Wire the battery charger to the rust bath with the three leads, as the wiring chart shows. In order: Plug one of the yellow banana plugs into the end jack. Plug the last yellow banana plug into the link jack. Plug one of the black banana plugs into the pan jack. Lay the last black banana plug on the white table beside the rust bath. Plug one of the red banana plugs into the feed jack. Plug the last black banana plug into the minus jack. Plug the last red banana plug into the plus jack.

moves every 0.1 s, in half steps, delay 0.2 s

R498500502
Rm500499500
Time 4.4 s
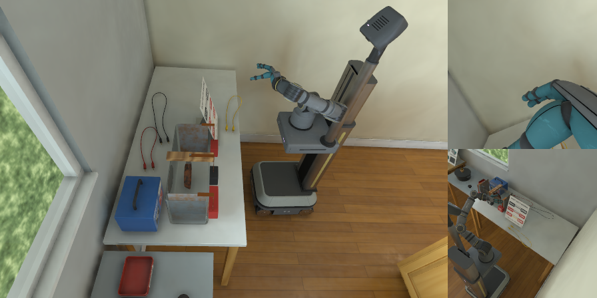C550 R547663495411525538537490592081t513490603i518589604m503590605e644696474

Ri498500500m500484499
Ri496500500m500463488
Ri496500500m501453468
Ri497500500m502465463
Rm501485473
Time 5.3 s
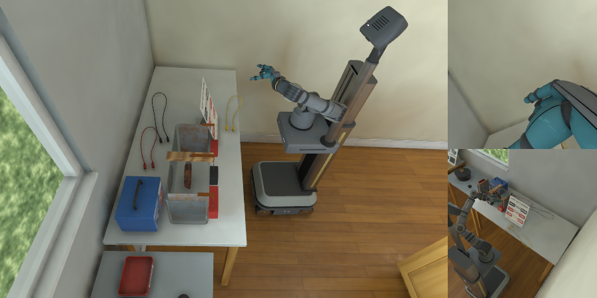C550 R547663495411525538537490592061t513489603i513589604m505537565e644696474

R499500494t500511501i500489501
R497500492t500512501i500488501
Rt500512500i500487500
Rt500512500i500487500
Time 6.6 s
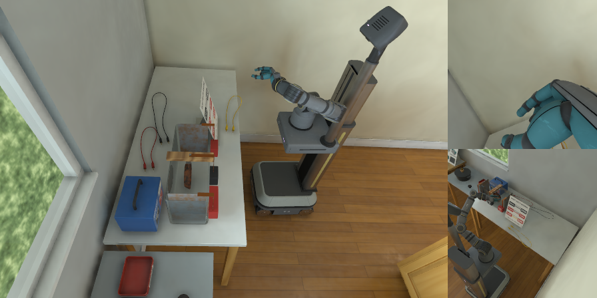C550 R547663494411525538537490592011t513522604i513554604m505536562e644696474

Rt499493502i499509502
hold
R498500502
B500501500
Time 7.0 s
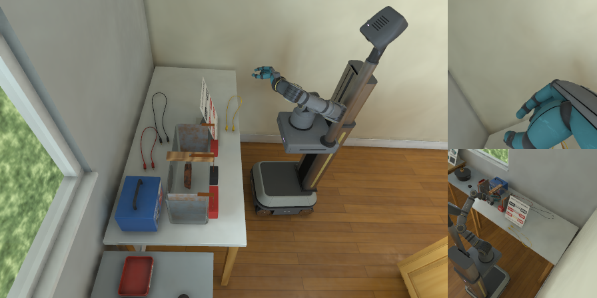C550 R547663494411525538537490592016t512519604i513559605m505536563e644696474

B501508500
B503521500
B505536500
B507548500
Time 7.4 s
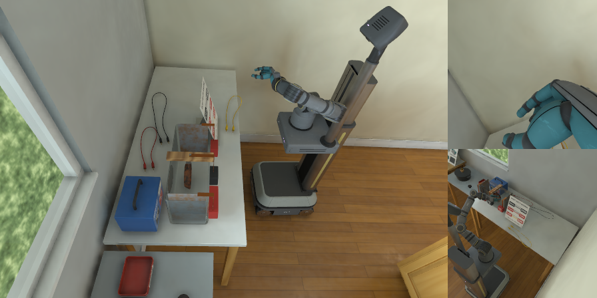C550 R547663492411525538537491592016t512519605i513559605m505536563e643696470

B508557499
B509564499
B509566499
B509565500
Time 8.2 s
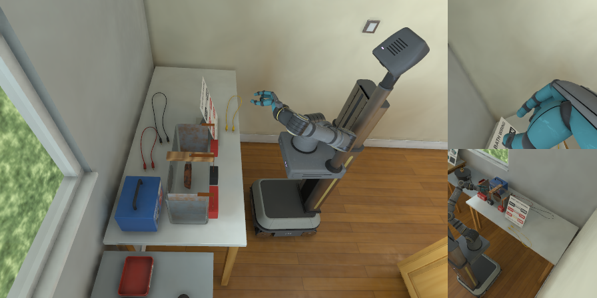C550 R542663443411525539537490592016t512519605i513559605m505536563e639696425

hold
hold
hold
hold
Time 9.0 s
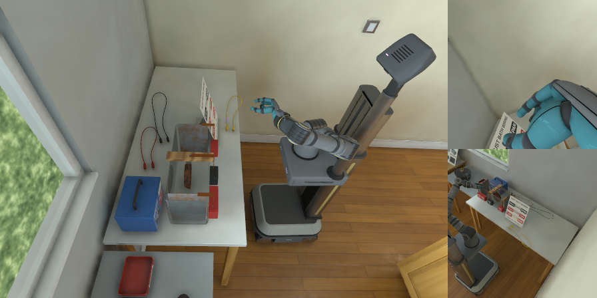C550 R542663439411525538537490592016t512519605i513559605m505536563e639696418

R497496506
R494486516500498502500
R493470529500494504500
R487454547501492506500e508468521
R483440565501488508500e511456529
R478432584503486508500e512446539
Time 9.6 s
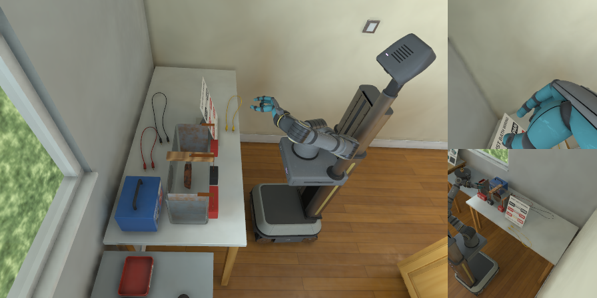C550 R541661441410524537536491593016t512519605i513559605m505536563e639694420

R470430603503482508500e513440550
R462434623503480506500e510434559
R450448640506476503500e509428571
R437478650507472495500e506426583
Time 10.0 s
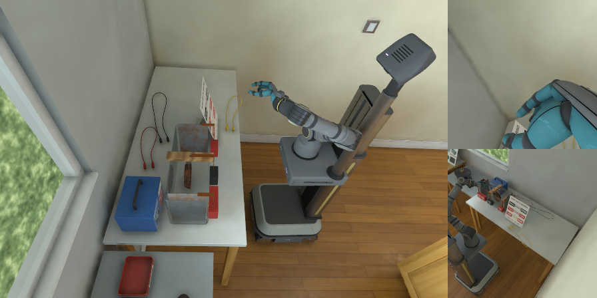C550 R537648457406519528527491596016t512519605i513559605m505536563e641685427

R421536651510462479500e506426599
R404620635513448455500e503430613
R397710608523434432500e494434624
R410776594539426411500e475442632
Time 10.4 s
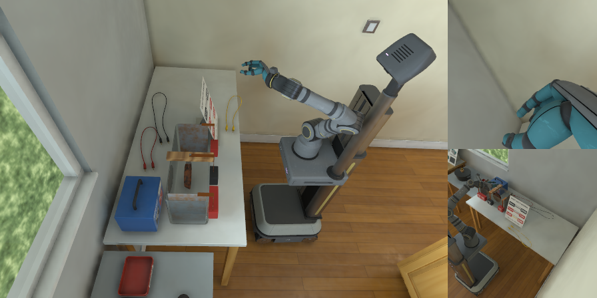C550 R527648477404523514511486598016t512519605i513559605m505536563e641672442

R440796615564430398500e452452636
R482778663591438391500e431466632
R519752709608444386500e419480623
R553738730616444383500
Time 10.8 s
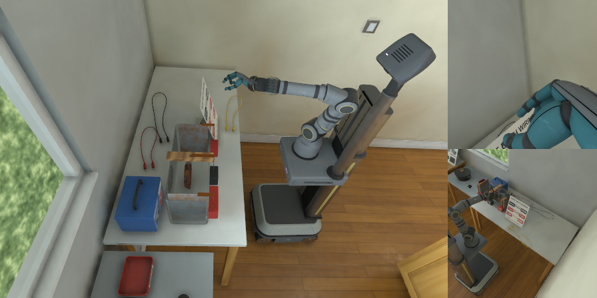C550 R514696498431572495458466584016t512519605i513559605m505536563e635664464

R586736728613436377500
R610736710603426374500e411518602
R620732683583414378500e411530602
R610718646548408400500e411544602
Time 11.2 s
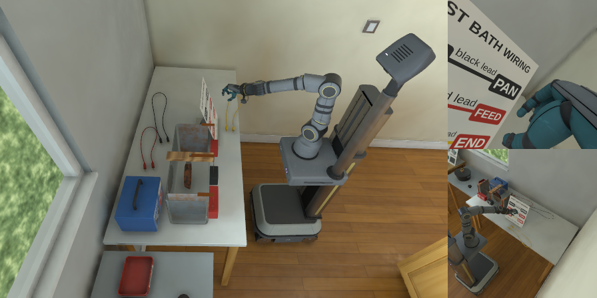C550 R526736537484592536412471536016t512519605i513559605m505536563e621664482

R582682601502420436500e426552601
R543628553458448478500e448552595
R509566513427478509500e474546582
R481514484409500525500e489540569
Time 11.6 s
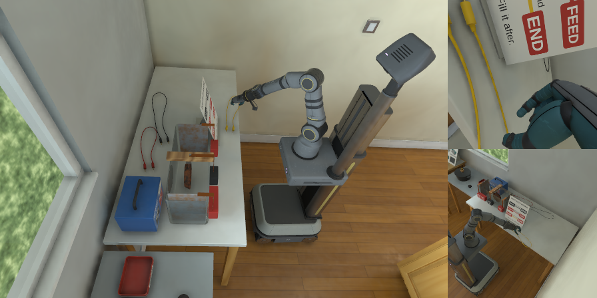C550 R541765556504586550401509492016t512519605i513559605m505536563e608671498

R471482465403512528500e496536558
R471472447399516522500e495532548
R479472434400514512500
R483476424403512502500
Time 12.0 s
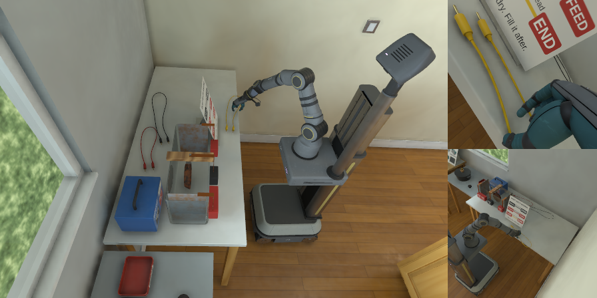C550 R539769552493600504401494489016t512519605i513559605m505536563e606677508

R490478423410508493500
R495482427419504488500
R500484438431502487500e479524514
R503488448445500486500
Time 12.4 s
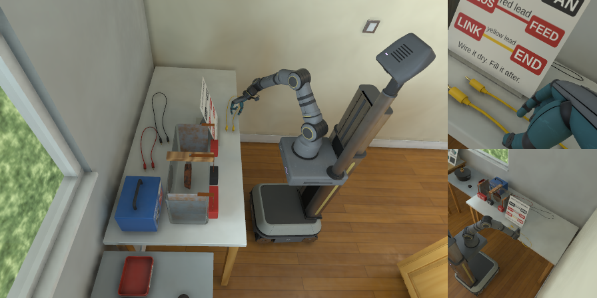C550 R536765539491588453400490501016t512519605i513559605m505536563e603682513

R502490462459500488500
R501492474473500491500
hold
hold
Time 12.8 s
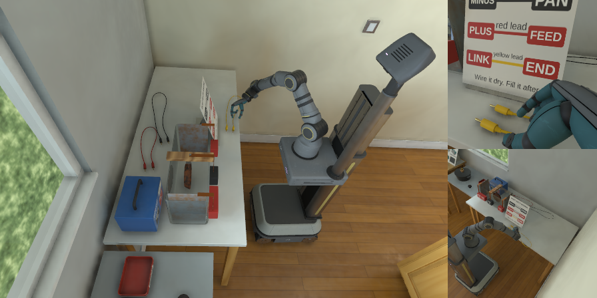C550 R537763530497570429400499503016t512519605i513559605m505536563e601685514

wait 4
R500500498
hold
hold
hold
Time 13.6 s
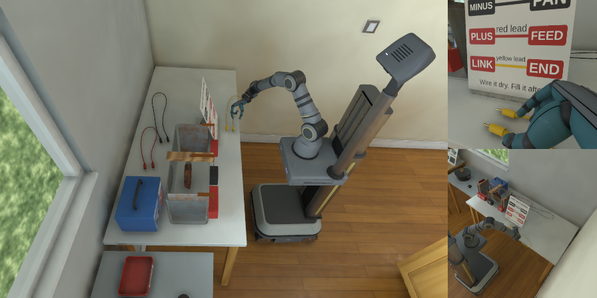C550 R537762528498567426400500503016t512519605i513559605m505536563e601685514

R496508483500504500500
R491518469500508500500
R486528454500510500500
R485534450500510500500
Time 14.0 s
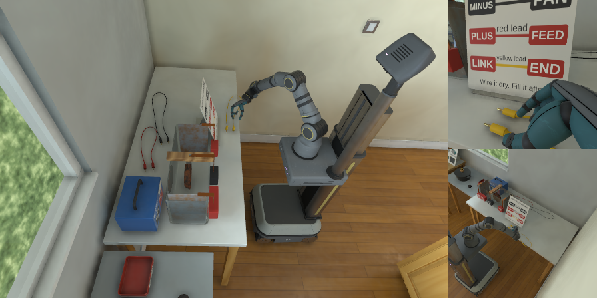C550 R537763526497567426400500505016t512519605i513559605m505536563e601684514

R488538461500508500500
R490538475500506500500
R495534487
R498528496
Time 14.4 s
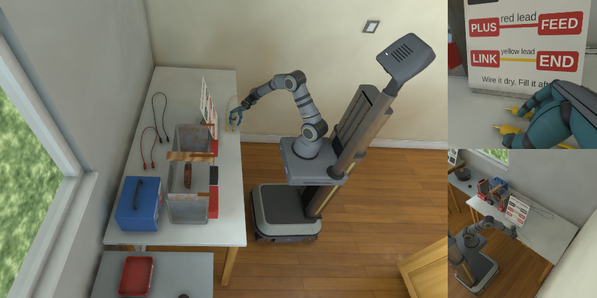C550 R535770519493567426400500510016t512519605i513559605m505536563e600684513

R498518498
hold
hold
R500500500
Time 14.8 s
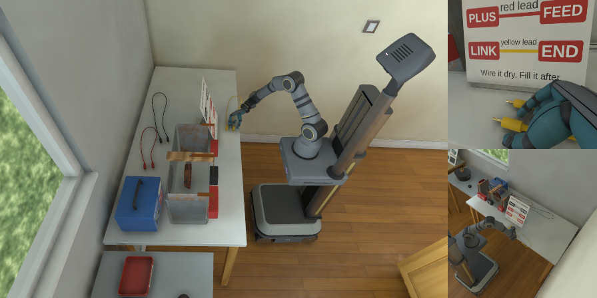C550 R534773519492567426401500510016t512519605i513559605m505536563e598686514

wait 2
R496504498
R493510493
hold
R494506495
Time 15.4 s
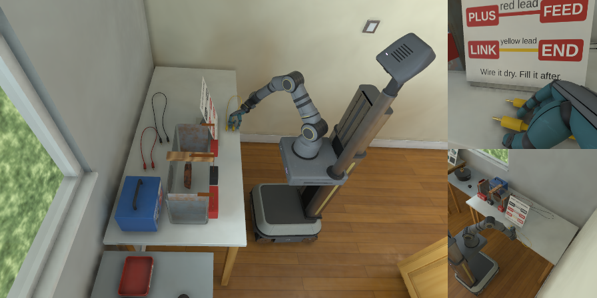C550 R534774519492567426401500510016t512519605i513559605m505536563e598686514

hold
hold
R498504498500500496500t498501500
R500504498499500494500t498504500i499499501
Rt499506500i500497501
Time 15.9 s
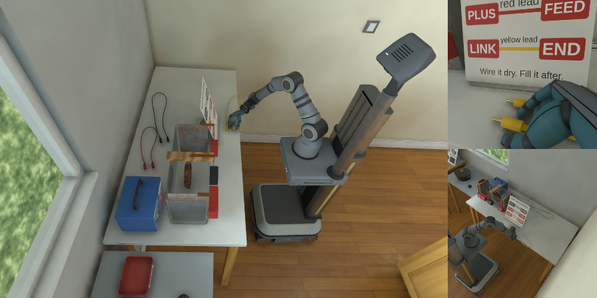C550 R534774519493567426401500510017t514518605i513558605m505536563e598686514

Rt499506500i499496500
Rt500505500i500493500
Rt500505500
Rt500505500i500492500
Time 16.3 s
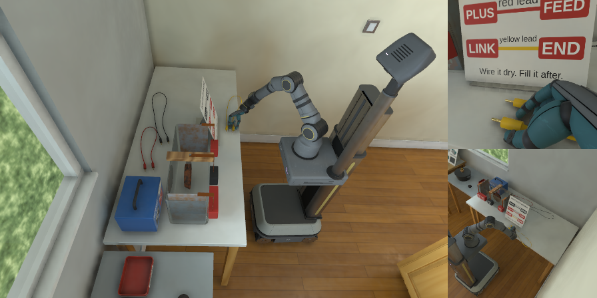C550 R533774519494567426401502510010t513524605i513557606m505536563e598686513

Rt500505500i501491499
Rt500505500i501490499
Rt500501499i500492498
Rt500511496i501486495m500500499
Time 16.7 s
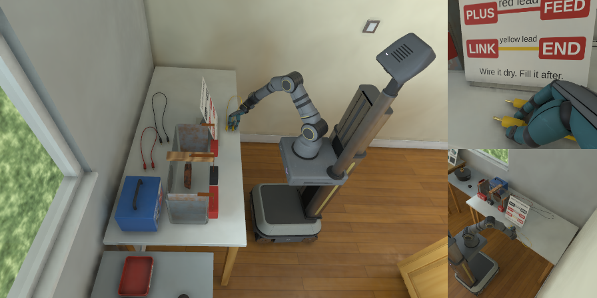C550 R533774519494567426401502510003t513529605i514552607m505536563e597686513

Rt501521491i503477489m500500497
Rt503528487i505472486
Rm500500497
R500500500t502526488m500500497
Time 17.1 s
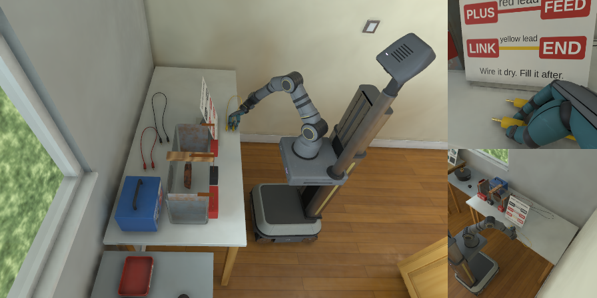C550 R534774518494567426401502510001t514529604i514549606m505536560e597686513

R500500500
Ri505473486m500500497
R500500500
hold
Rm500500498
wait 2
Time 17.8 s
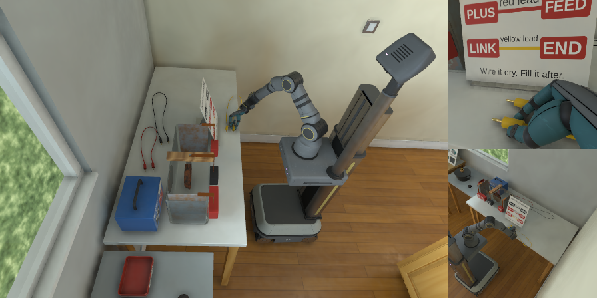C550 R534774518494567426401502510001t513529604i513549606m505537555e598686513

R500480500m500501498
R498460498500504500500
R491438491500512500500t503523490i505476488
R482434480498522502500t502516494i503483493
R473448469498532502500t502513496i503487495
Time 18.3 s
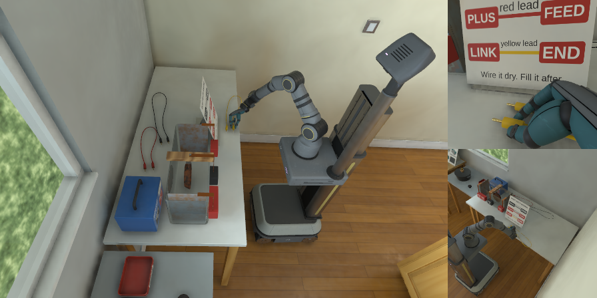C550 R533769518493567426401502512001t513529604i513549606m505538553e599683511

R468468461496540504500
R468484455496544502500i502486495
R471490449498546502500
R477492445498548500500
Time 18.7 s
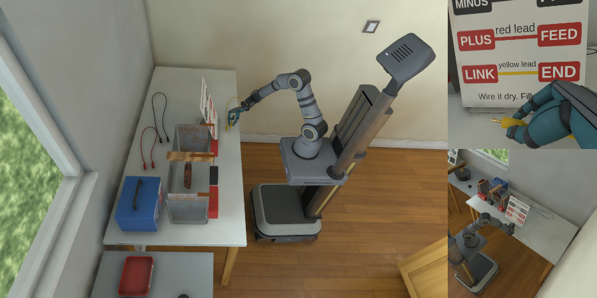C550 R528762512477565428405501532002t512528605i515549606m505538553e603676504

R482490442500548500500
R486490438500550500500
R486488438502548498500
R488488437502548498500t502515495i502485495
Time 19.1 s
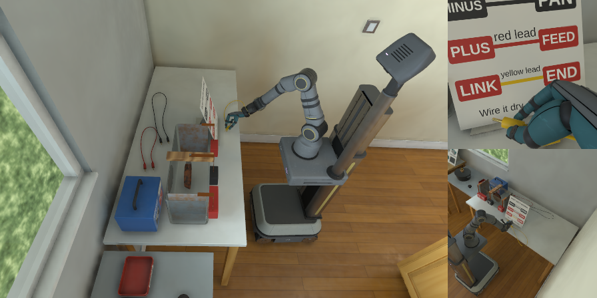C550 R524760503458564436417501556002t512528605i513549606m505538553e607670495

R490488437502548496500
R492490437502550498500t502514495i502487495
R494492435502550496500t503517494i503484494
R495496433502550498500t503519492i504481492
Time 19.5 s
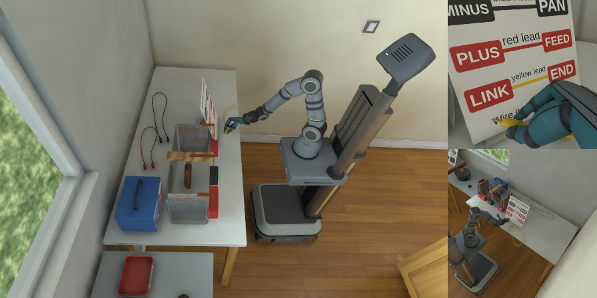C550 R522758492441566453438501579002t512529605i513550606m505538553e611666484

R497502431500548498500t503522491i504479491
R499508430500550498500t504524489i505476489
R503514428500550496500t503522491i504478490
R506516422502550496500t503523490i504476489
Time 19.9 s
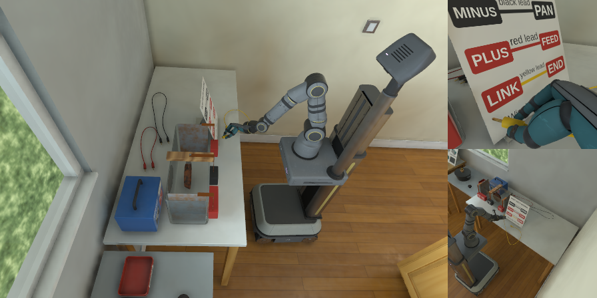C550 R521758482432566468458501591001t513529604i513549606m505538553e611665477

R510516419502550496500t504525488i505474487
R514500419502548498500t504527487i504473486
R518484425500544498500
R510476443500534498500t505526488
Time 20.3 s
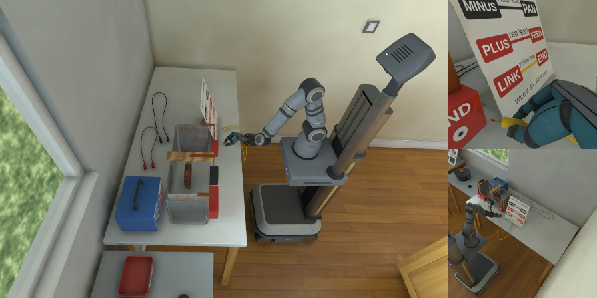C550 R522760468427568491488500599001t512530604i514550606m505538553e605668470

R498480462498524498500
R492488481
Rt504520492i503479491
Rt503512496i502486495
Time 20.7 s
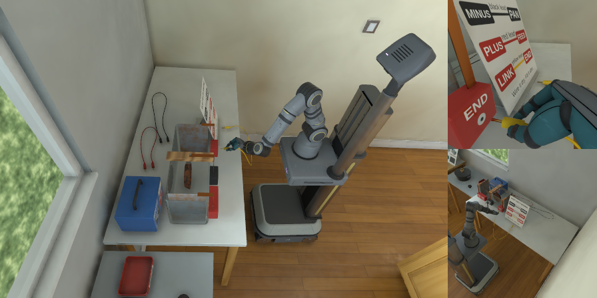C550 R523757462427568500501500600001t512530604i514550606m505538553e602670466

hold
Ri501486495
hold
hold
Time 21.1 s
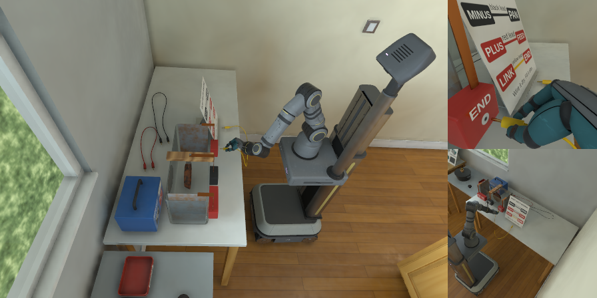C550 R523756462427568500501501600002t513529604i514550606m505538553e602670466

hold
R498500504
hold
hold
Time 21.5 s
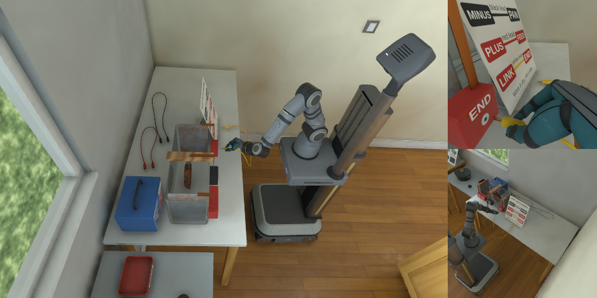C550 R522756462427568500501501600002t513529605i513550606m505538553e602670466

hold
hold
hold
hold
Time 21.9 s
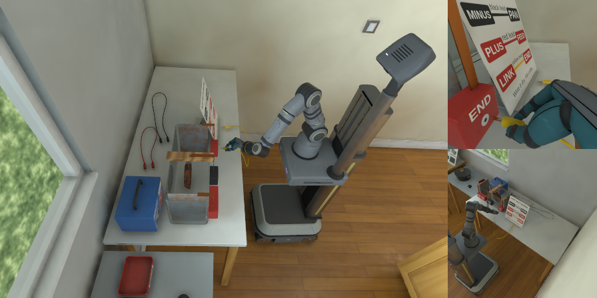C550 R522756462427568500501501600002t513529605i513550606m505538553e602670466

hold
hold
hold
hold
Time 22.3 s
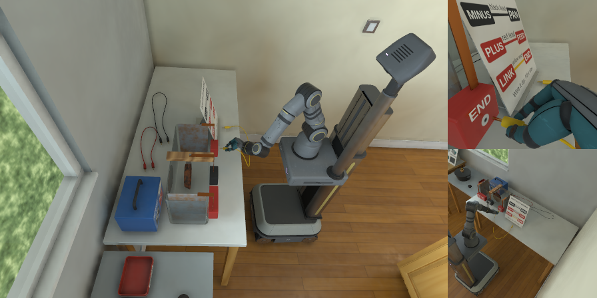C550 R522756462427568500501501600002t513529605i513550606m505538553e602670466

hold
hold
hold
hold
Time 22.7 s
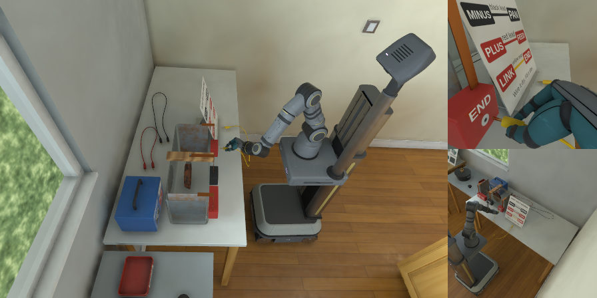C550 R522756462427568500501501600002t513529605i513550606m505538553e602670466

Rt501514495
hold
hold
hold
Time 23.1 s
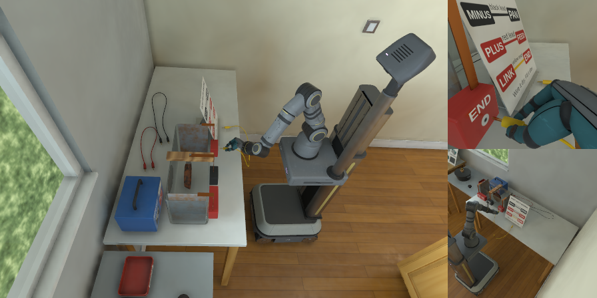C550 R522756462427568500501501600002t513529604i513550606m505538553e602670466

hold
hold
R498500496
R495500491
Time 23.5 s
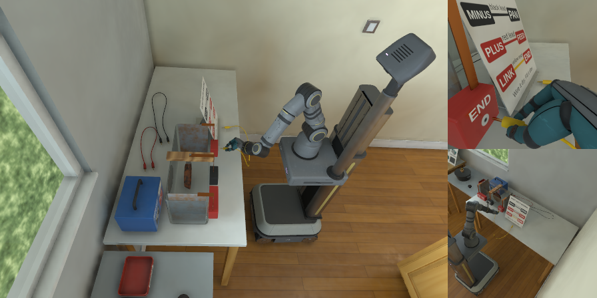C550 R522756462427568500501501600002t513529604i513550606m505538553e602670466

R491500491
R488500497
R490500501
R492500503
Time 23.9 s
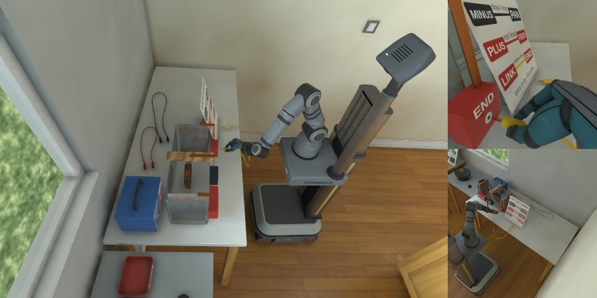C550 R521757461427568500501501600002t513529604i513550606m505538553e601670466

R494498501
R494496499
R494496499
R494498499
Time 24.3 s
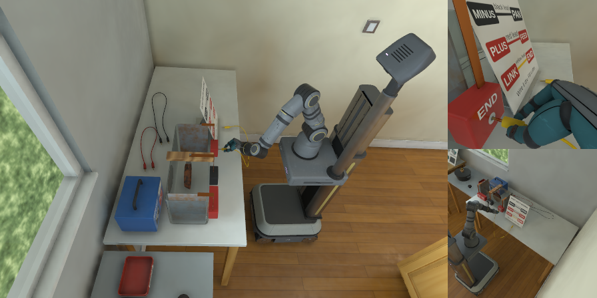C550 R520756461427568500501501600002t513529604i513550606m505538553e601671466

hold
hold
R498500502
hold
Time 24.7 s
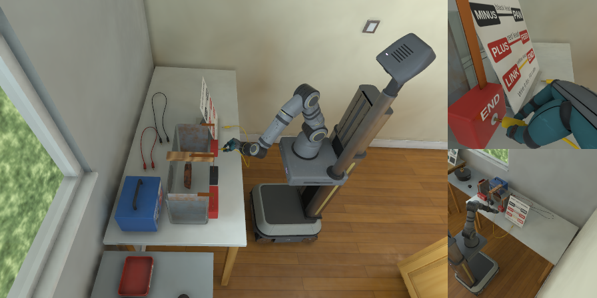C550 R519756461427568501501501600002t513529604i513550606m505538553e600671466

hold
hold
hold
R496500502
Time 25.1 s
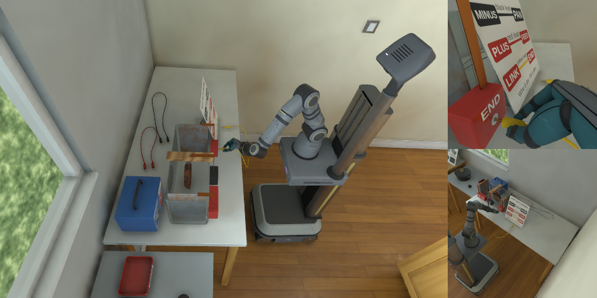C550 R519756461427568500501501600002t513529604i513550606m505538553e600671466

R492500503t502519492i504481492
R488500503t502521491i504479491
R486500501t502521491i504478490
R482500498t503525489i505474488
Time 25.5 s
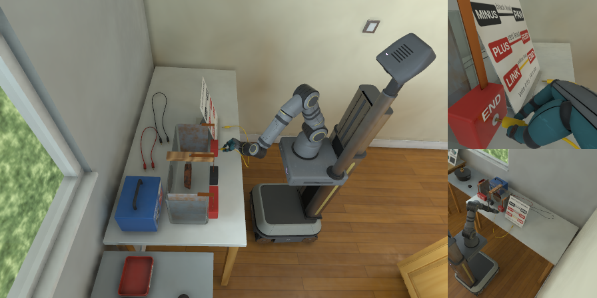C550 R518756461427568501501500600001t512530604i513550606m505538553e600671466

R478500498t505528486i506470484
R476500496t506532482i507466480
R476500496t507535479i508464477
R474500495t508537476i509461473
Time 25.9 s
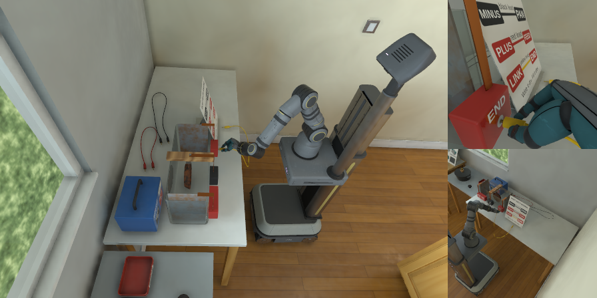C550 R516757461427568501502500600001t511531604i513550606m505538553e598672466

R472500495t509538474i510459470
Rt509538475
Rt509536476
R490502501
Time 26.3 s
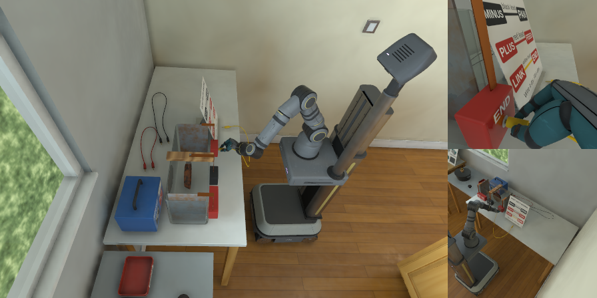C550 R515756461427569501502500600000t508534602i513552606m505538553e597673465

R502502504
R508500505
R510500505
R510500505
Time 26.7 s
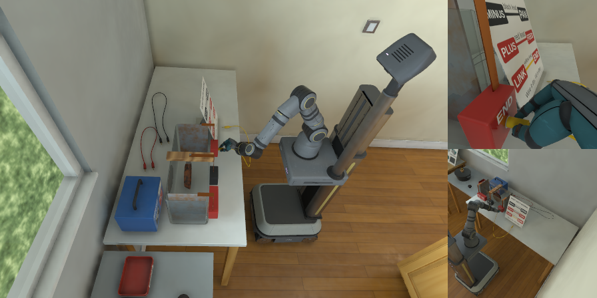C550 R515756461427568501502501600000t509533603i513552606m505538553e597672466

hold
hold
hold
hold
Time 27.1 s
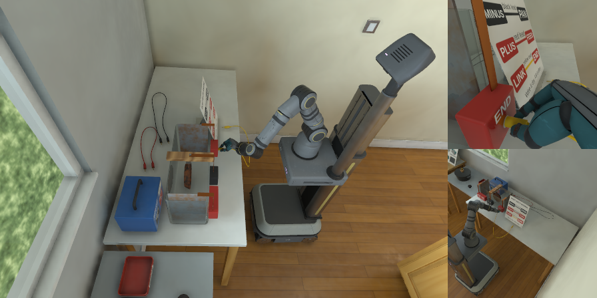C550 R515757461427568500501501600000t510533603i513551606m505538553e598672466

hold
R502498502500500500500
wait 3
R500498502
hold
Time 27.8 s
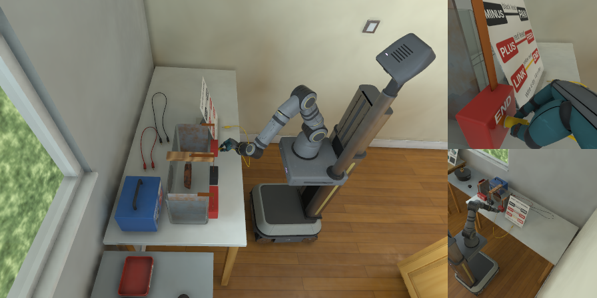C550 R515756461427568501501501600000t509533603i513552606m505538553e598672466

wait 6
R500500502t506531482i507463478
Rt502513495i502484495
Rt500499500i500501500
Ri500501500
Rt501499500i500502500
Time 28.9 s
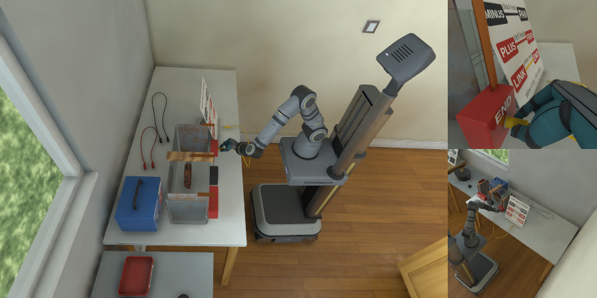C550 R515756461427568501501501600002t509530603i513553607m505538553e597672466

Rt501499499i500502499
Rt501496500i500504499m500500501
Rt502494500m500499504
Rt503495501i500501500m500499503
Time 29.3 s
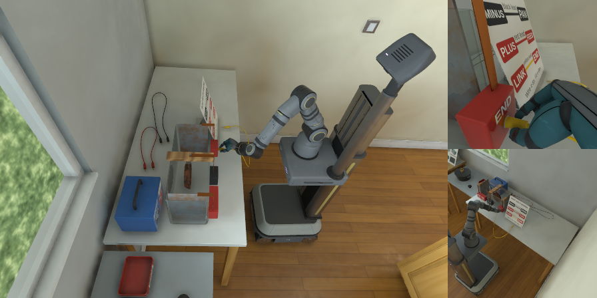C550 R515757461427568500501501600005t509528603i513555606m505538553e598672466

Rm500499506
R502498500t502496501i500502500
R512486501t501495501
R526474505m500501503
